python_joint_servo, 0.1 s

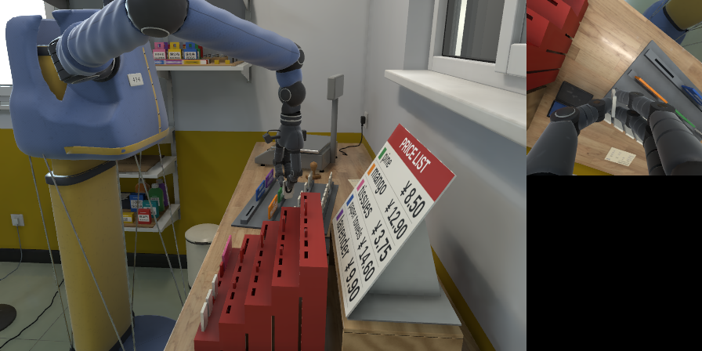R joints 108 39 -115 110 -71 11 33, 716 -194 175, -4 6 -100, -59 80 7, 0, tips 0 -12 176, 15 10 177, -15 9 177. Torso joints 836. Base. Camera 950 -1421 586, -23 92 -30, 97 24 -1
arm.servo_j([1.876, 0.685, -2.000, 1.920, -1.234, 0.196, 0.577])
arm.gripper.move(0.000)
arm.move_thumb(0.000, -0.012, 0.176)
arm.move_index(0.015, 0.010, 0.177)
arm.move_middle(-0.015, 0.009, 0.177)
torso.move(0.836)
base.move(0.000, 0.000, 0.000)

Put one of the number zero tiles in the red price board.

arm.servo_j([1.884, 0.749, -2.000, 1.939, -1.254, 0.187, 0.699])
arm.move_thumb(0.000, 0.012, 0.162)
arm.move_index(0.015, -0.009, 0.169)
arm.move_middle(-0.015, -0.009, 0.168)
